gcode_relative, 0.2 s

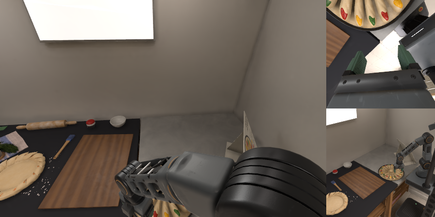R 274 223 166, -1 -1 -100, -60 -80 1, 80. Base. Camera 29 159 739, 84 -8 -54, -9 -100 0

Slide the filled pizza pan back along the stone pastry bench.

G91 G1 X0.1 Y1.1 Z-5.1
